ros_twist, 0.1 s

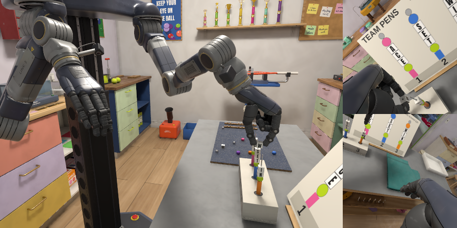R 355 -240 250, 0 0 -100, 100 0 0, 96, tips 15 -12 123, 21 106 124, 4 106 125, -13 107 122, -28 104 102. L 658 26 197, 0 0 -100, -89 -45 0, 5, tips 15 -31 124, 16 -58 125, 6 -44 72, -9 -41 65, -21 -39 58. Base. Camera 826 -493 412, -64 72 -28, 75 66 -2

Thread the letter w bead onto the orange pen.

right_twist: {linear: {x: 0.000, y: 0.000, z: 0.000}, angular: {x: 0.00, y: 0.00, z: 0.00}}
right_gripper: {position: 0.096}
right_thumb: {thumb_x: 0.000, thumb_y: 0.000, thumb_z: 0.000}
right_index: {index_x: 0.000, index_y: 0.000, index_z: 0.000}
right_middle: {middle_x: 0.000, middle_y: 0.000, middle_z: 0.000}
right_ring: {ring_x: 0.000, ring_y: 0.000, ring_z: 0.000}
right_little: {little_x: 0.000, little_y: 0.000, little_z: 0.000}
left_twist: {linear: {x: 0.018, y: -0.007, z: -0.020}, angular: {x: 0.00, y: 0.00, z: 0.00}}
left_gripper: {position: 0.003}
left_thumb: {thumb_x: 0.000, thumb_y: 0.000, thumb_z: 0.000}
left_index: {index_x: 0.000, index_y: 0.000, index_z: 0.000}
left_middle: {middle_x: 0.000, middle_y: 0.000, middle_z: 0.000}
left_ring: {ring_x: 0.000, ring_y: 0.000, ring_z: 0.000}
left_little: {little_x: 0.000, little_y: 0.000, little_z: 0.000}
cmd_vel: {linear: {x: 0.000, y: 0.000}, angular: {z: 0.00}}
